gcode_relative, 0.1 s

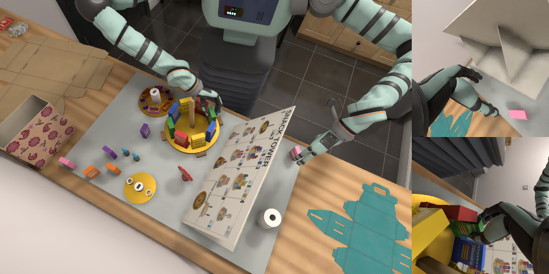R 376 -47 93, 46 27 -84, -52 85 -1, 19, tips 12 23 105, 20 55 105, 6 54 106. L 496 278 164, -6 -8 -99, -82 58 1, 71, tips 13 3 105, 20 -81 106, 6 -81 106. Base. Camera 831 -9 825, -43 -5 -90, -20 98 4

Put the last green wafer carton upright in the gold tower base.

T1 G91 G1 X0.5 Y-0.1 Z1.6 A0.0 B0.0 C0.0 S33.6
T1 M100 (thumb) -0.1 -3.6 0.0
T1 M100 (index) 0.0 3.9 0.9
T1 M100 (middle) 0.0 3.7 0.0
T2 G91 G1 X15.9 Y-4.8 Z-1.4 A-2.5 B1.2 C4.5 S72.2
